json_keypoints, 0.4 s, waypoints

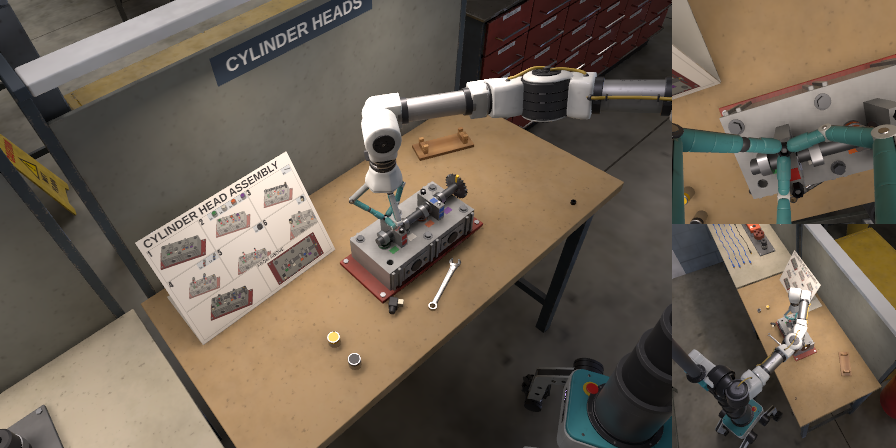R 706 -35 954, 0 0 -100, -97 -25 0, 8, tips 0 -10 166, 9 5 168, -10 5 167. Base. Camera 398 783 1952, 32 -58 -75, -92 -38 -10
{"arm": {"points": [706.0, -34.4, 1074.1, 719.5, -31.0, 954.0, 692.0, -38.2, 954.1], "thumb": [0.0, -9.9, 166.5], "index": [9.3, 5.3, 167.5], "middle": [-9.8, 5.4, 167.2]}, "base": [0.0, 0.0, 0.000]}

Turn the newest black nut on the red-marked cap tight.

{"arm": {"points": [706.4, -33.4, 1074.7, 712.6, -40.2, 954.6, 698.5, -26.1, 954.7], "thumb": [0.0, -3.3, 162.7], "index": [-1.2, -0.3, 161.1], "middle": [0.5, 0.0, 161.3]}, "base": [0.0, -0.1, 0.000]}
